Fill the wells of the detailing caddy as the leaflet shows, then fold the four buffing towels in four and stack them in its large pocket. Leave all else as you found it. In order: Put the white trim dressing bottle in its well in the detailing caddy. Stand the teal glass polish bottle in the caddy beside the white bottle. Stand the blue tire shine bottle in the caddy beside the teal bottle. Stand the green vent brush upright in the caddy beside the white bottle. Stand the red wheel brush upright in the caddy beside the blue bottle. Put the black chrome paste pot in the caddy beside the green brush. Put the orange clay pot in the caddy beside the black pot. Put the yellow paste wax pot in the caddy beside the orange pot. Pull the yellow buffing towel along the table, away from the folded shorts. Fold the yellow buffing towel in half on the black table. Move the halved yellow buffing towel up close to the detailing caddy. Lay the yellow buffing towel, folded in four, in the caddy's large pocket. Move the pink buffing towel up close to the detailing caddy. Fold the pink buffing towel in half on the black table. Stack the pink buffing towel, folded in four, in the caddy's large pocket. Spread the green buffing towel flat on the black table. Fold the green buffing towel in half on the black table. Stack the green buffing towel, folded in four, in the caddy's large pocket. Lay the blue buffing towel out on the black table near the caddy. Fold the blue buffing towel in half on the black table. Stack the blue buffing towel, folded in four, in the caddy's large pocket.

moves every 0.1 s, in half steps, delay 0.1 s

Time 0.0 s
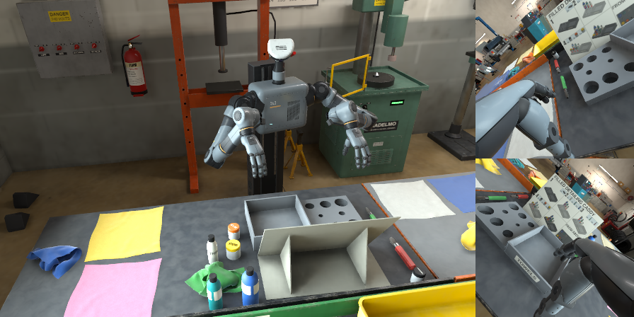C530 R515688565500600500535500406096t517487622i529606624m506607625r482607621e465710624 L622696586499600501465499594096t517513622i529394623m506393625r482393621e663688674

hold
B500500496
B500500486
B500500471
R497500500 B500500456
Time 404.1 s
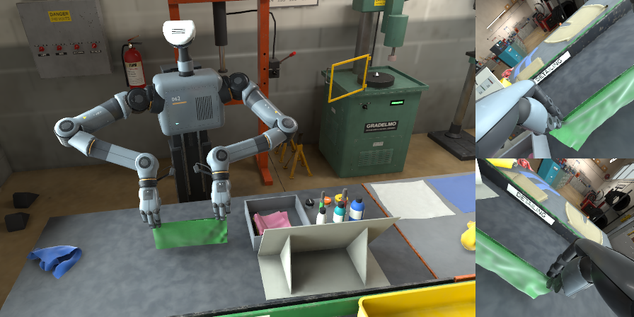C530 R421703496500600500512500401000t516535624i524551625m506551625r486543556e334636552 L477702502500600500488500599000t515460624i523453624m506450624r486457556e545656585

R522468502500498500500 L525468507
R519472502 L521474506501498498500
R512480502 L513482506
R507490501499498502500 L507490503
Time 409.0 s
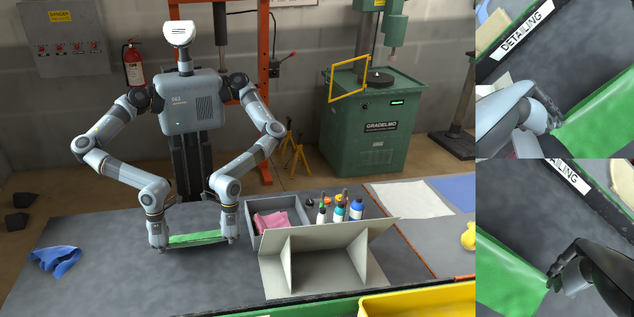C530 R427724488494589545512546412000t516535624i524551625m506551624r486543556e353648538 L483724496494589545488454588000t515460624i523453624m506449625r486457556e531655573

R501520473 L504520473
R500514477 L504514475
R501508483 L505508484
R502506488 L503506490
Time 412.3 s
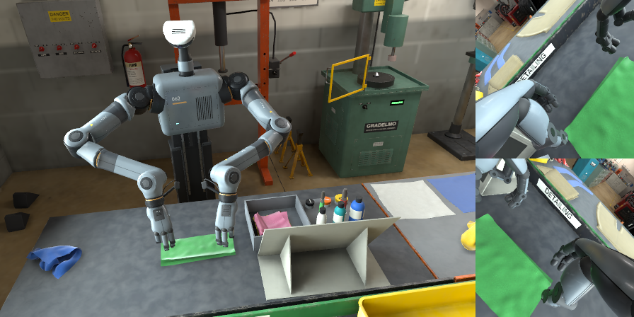C530 R431713486493598518537520409048t517514623i526579624m506580624r487540567e346643541 L481713487502598520511480597049t517486624i526421625m506421624r487460566e537652575

R509504527494470495500 L485502503493530502500
R507504526494468495500 L485504503493532505500
R510504526494468495500 L483504502493532505500
R510506526494468495500e487486507 L483504502493530505500
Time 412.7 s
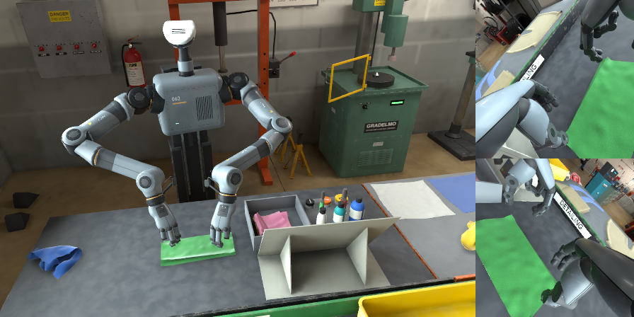C530 R433714491493599513556515418049t517514624i527580624m506580624r487540567e343642544 L478713487503599514532485594050t517487624i527420625m506420624r487460566e538652576

R510506529495468493500 L483504502492530504500
R509504527495470493500 L483504502492532504500
R509504527495470493500 L483504502495532503500
R509506527494468495500 L484506500495532503500
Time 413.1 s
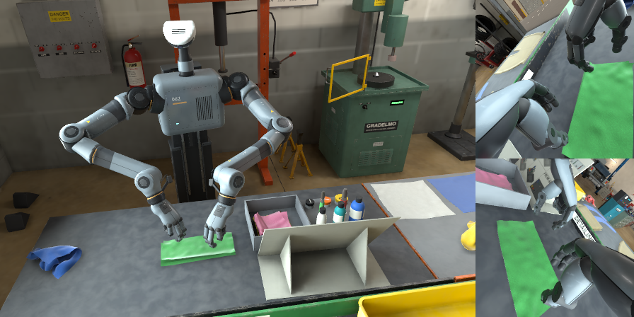C530 R435715497495600507574508434049t517514624i527580624m506580624r487540567e340639546 L474715487503600508554492584050t517487624i527420625m506420624r487460566e539652576

R510508526495468496500 L483506502493532505500
R514508524497468495500 L482508501495530503500
R517508521497468495500 L480508499495530503500
R518510519497468498500 L479510501495532503500
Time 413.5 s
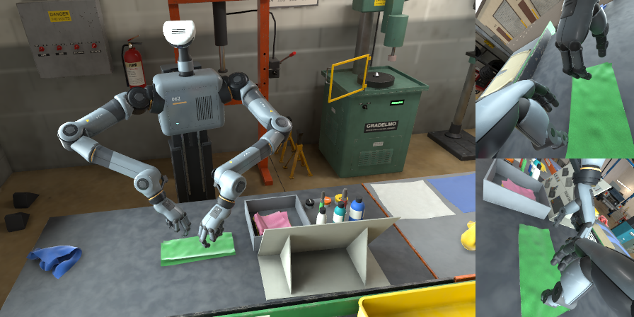C530 R438716503498600502589503454049t517514624i527580624m506580624r487540567e339638546 L471716487502600503572497569050t517487624i527420625m506420624r487460566e538651575

R520512516498468499500 L477510500496532502500
R524514514500468497500 L476514498499532502500e473494479
R530514511500468497500 L474516497500532500500
R531516509500468500500 L473520499500532500500
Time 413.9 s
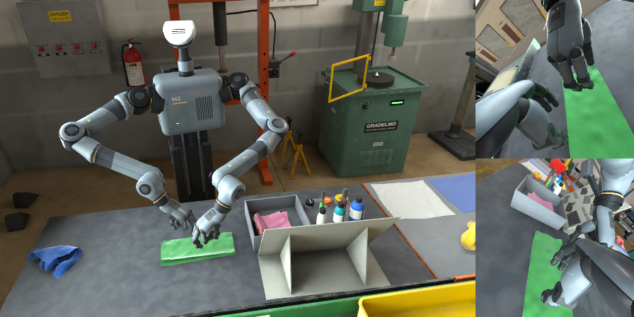C530 R442719506500600500597500477049t517514624i527580624m506580624r487540567e342637543 L466719487500600500587500550050t517487624i527420625m506420624r487460566e533650571

R532518511500468500500 L471518498500532500500
R532518508500468500500 L471520498500532500500
R528522507500470500500 L471524498500530500500
R523528506500476500500 L476530498500526500500
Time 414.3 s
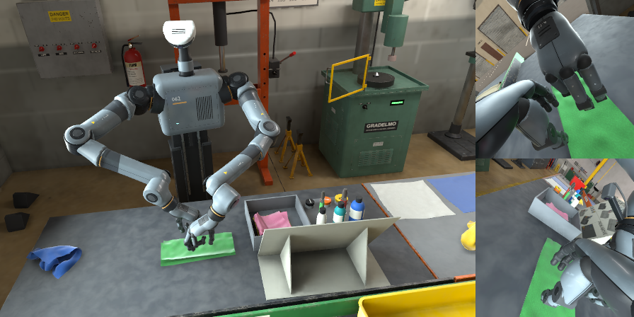C530 R449723508500600500600500501049t517514624i527580624m506580624r487540567e350638536 L459723487500600500596500527050t517487624i527420625m506420624r487460566e523651567

R515530504500484500500 L484530500500518500500
R506530502e519512492 L494530501
R502528501 L499528502
R500524500 L500524500
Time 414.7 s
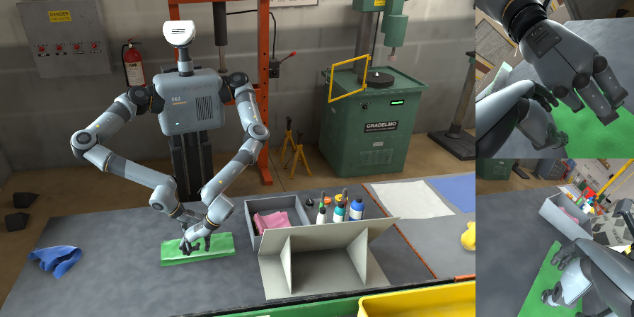C530 R453730509500600500599500514049t517514624i527580624m506580624r487540567e356641534 L456730487500600500599500514050t517487624i527420625m506420624r487460566e513653564

R499520502 L500520500
R499516502 L500516500
R498510499 L500510500
R500506500 L500506500
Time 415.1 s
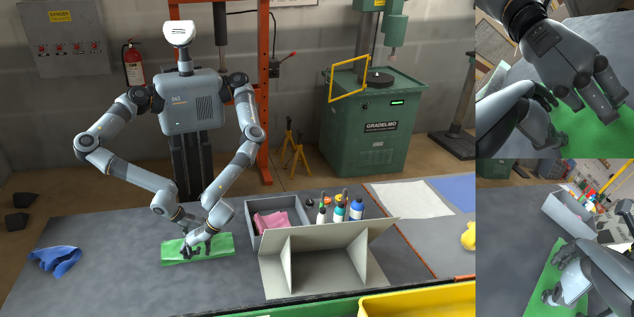C530 R453734509501600500599499514049t517514624i527580624m506580624r487540567e357643534 L456734487500600500599500514050t517487624i527420625m506420624r487460566e510655564

Lt500499500
Rt499499500
R498506499i500500501
Lm500499501
Rt500503500i500498500m500497500 Lt501496500i500503500m500502501
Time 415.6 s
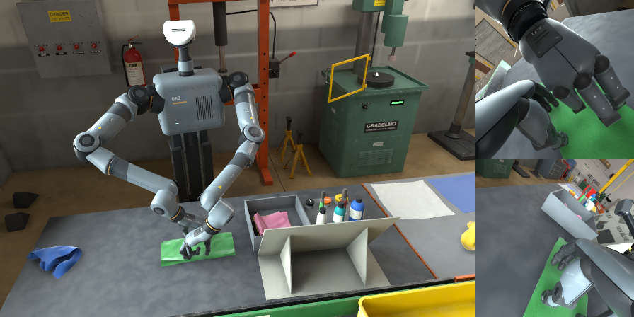C530 R453734509500600500599500514050t517513624i527580625m506580624r487540567e357643534 L456734487500600500599500514051t516487624i527420625m506420624r487460566e509655564

Rt500505500i500495500m500495500 Lt500495500i500505500m500504501
Ri499495500 Lt500495500m500505500
Rt500505500i500495500m500495500 Lt500495500i500505500m500505500
Rt500505500i499495500m500495500 Lt500495500i500505500m500505500
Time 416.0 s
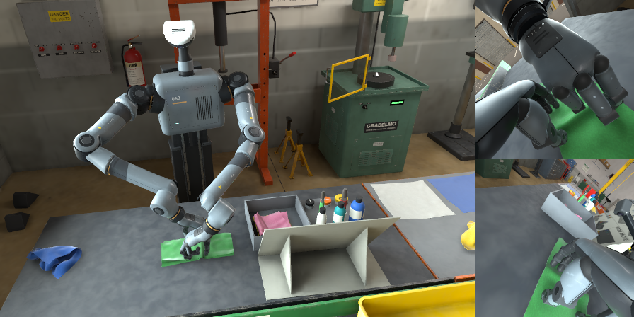C530 R453734509501600500599500514043t517516624i526576625m506576624r487540567e357643534 L455734487500600500599500514043t516484624i526424625m506424624r487460566e509655564

Ri499494500m500495500 Li500505500m500505500
Rt500505500m500495500 Lt500495500i500505500m500505500
Rt500505500i499494500m500495500 Lt501495500i500505500m500504500
Rt500505500i499494500m500495500 Lt501495500i500505500m500504501
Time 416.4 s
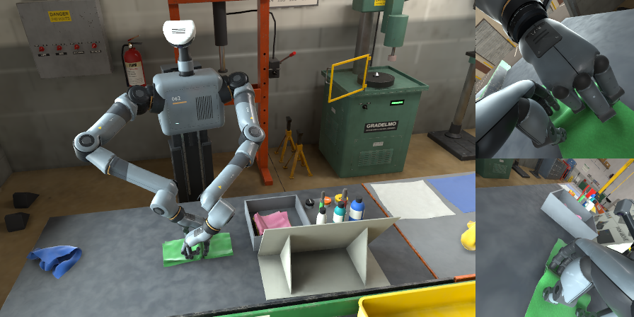C530 R453734509501600500599499514034t516520624i526570625m506570624r487540567e357643534 L455734487500600500599500514033t516480624i526430625m506430624r487460566e509655564

Rt500505500i499494500m500495500 Lt501494500i500505500m500504501
Rt501505500i499494500m500495500 Lt500494500i500505500m500505500
Rt501506500i499494500m500495500 L502508501t500494500i499505500m500505500
Rt501506500i499494500m500495500 Lt500494500i499505500m500505500
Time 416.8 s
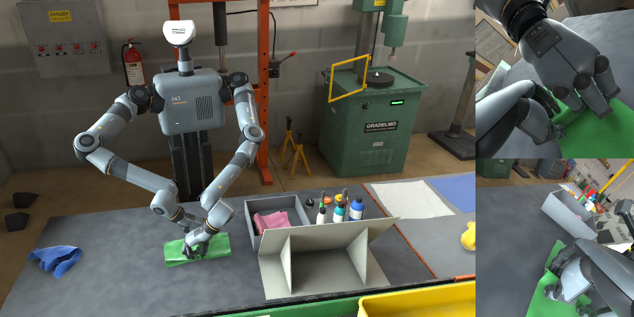C530 R453734509501600500599499514022t516524624i525563625m506564624r487540567e357643534 L455734487500600500599500514022t516474624i525436625m506435625r487460566e509655564

Rt500506500i499494500m500495500 Lt501494500i499506500m500505500
Rt500506500i499494500m500495500 Lt501493500i499506500m500505500
Rt500506500i499493500m500495500 Lt501493500i499506500m500505500
Rt501506500i499493500m500495500 L503508500t500493499i499507499m500505500
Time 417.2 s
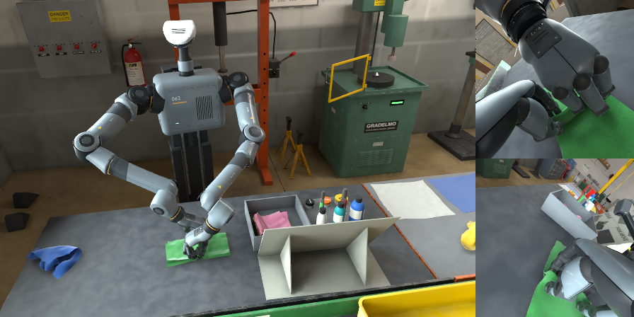C530 R453734509501600500599499514010t516530624i524557625m506558625r487540567e357643534 L455734487500600500599500514011t517469624i524442625m506441625r487460566e509655564

Rt501507500i499493499m500495500 Lt500492499i499507499m500505500
Rt501507499i499493498m500495500 Lt500492499i499507499m500505500
Rt501503499m500494499 Lt500498500m500505500
Ri500497499m500494499 Lt501492498i500504499m500503499
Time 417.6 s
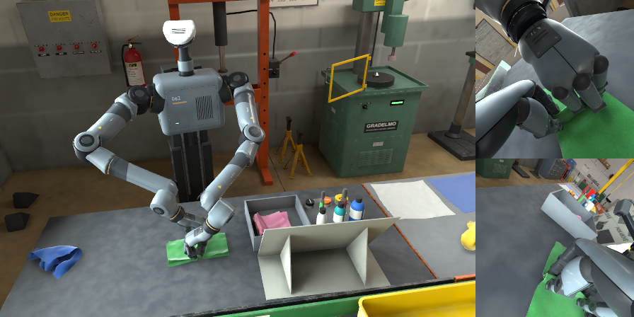C530 R453734509501600500599499514003t516533625i524552625m506553625r487540567e357643534 L455734487500600499599500514003t516465625i524447625m506445625r487460566e509655564

Rt502514496i499493497m500495497r500500499 Lt502481494i499509497m500508496r500500498
Rt503524493i499489496m500492495r500500497 Lt503471488i499513494m500512493r500500497
Rt504532488i499484494m500489493 Lt504469487i499515493m500514493
Rm500488493r500500497 Lr500500497
